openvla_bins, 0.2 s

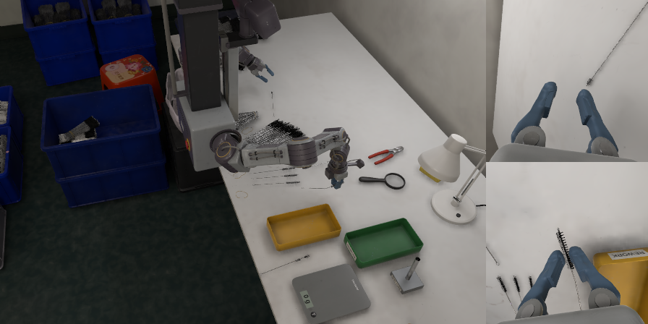R 357 83 1696, 8 67 74, 38 66 -64, 7. L 124 -420 2171, 72 50 47, -68 65 35, 28. Base. Camera 2058, 1 -70 -72

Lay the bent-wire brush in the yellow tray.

110 149 103 128 133 132 28 128 128 128 128 128 128 99 128 128 128
